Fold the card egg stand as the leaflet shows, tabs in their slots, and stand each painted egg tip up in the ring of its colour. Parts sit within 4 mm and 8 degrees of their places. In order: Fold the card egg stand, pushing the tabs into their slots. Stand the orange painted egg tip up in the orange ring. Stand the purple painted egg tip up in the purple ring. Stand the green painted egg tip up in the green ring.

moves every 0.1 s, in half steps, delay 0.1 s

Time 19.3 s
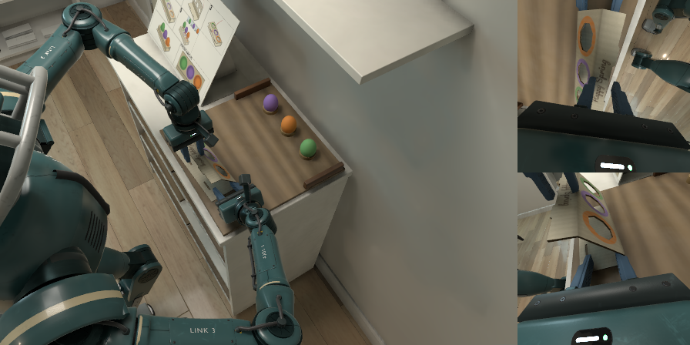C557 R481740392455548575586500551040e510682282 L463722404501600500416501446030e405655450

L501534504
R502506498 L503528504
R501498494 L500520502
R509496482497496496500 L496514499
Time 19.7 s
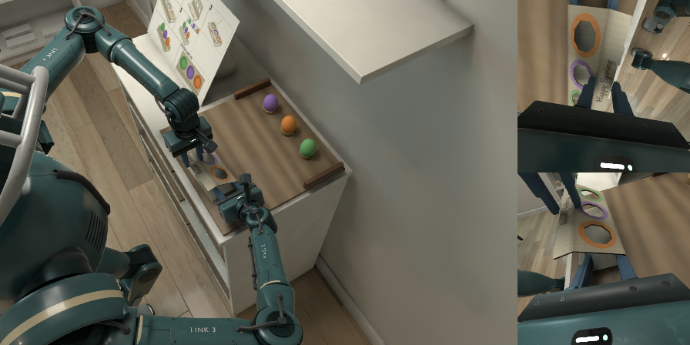C557 R482740392455549575586500551040e510681282 L462728404500600500416500446030e405658450

R517494467497494496500 L493512497
R518492461491494493500 L491516495
R517492465484498490540 L491518495
R511492476482500489540e515428516 L491520497
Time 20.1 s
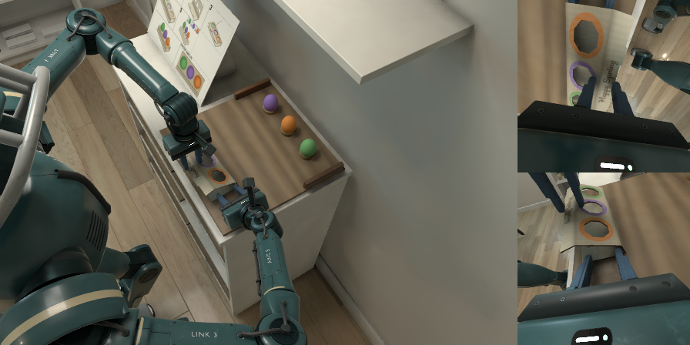C557 R484739386454553571584500554040e512677279 L461730403500600500416500446030e405659450

R504494485482500489540e512424525 L494520499
R499496496487500492540e505454521 L498516500
R498498500493500497540
R500498502500500500536 L500504500
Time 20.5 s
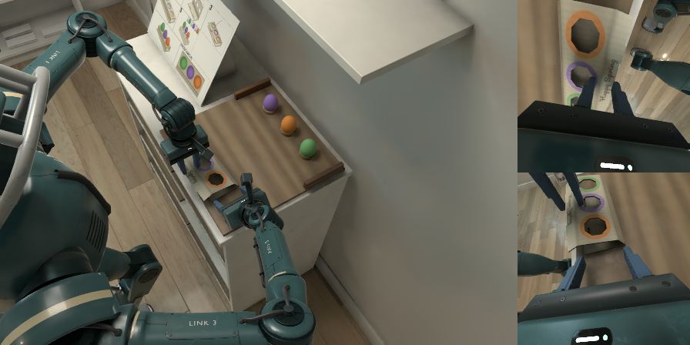C557 R486737382459564565584500554074e514664282 L459733402500600500416500446030e404661450

L500504500
hold
hold
R500502500
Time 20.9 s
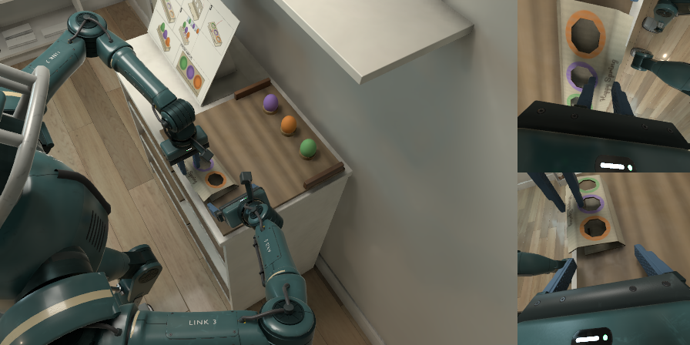C557 R486737382459564565584500554109e514664282 L459734402500600500416500446030e404661450

hold
hold
hold
R486498498500496500500 L502502502500496500500
R471496498500494500500 L502502502500494500500
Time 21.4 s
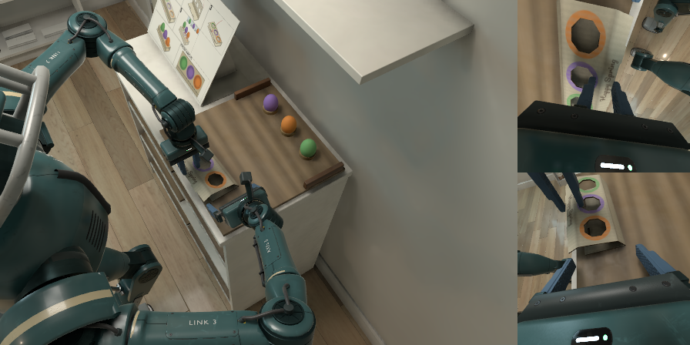C557 R485737382458564564584500554110e514664282 L459734402500600500416500445030e404661450

R471498508
R479500519
R480502529
R479500534
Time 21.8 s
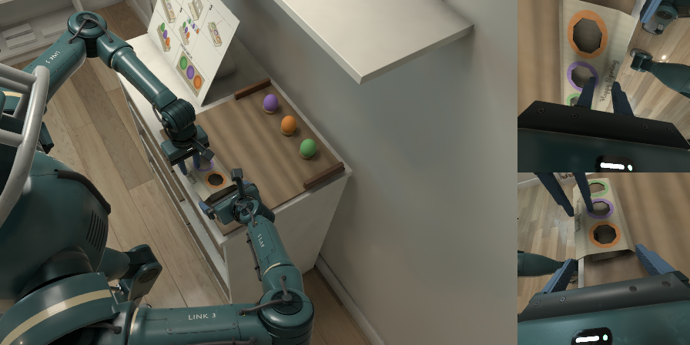C557 R480737385457564564583500556110e514663285 L460734402500600500417500444030e404661450

R488500526
R502502516
R509504509
R509504507500500500491
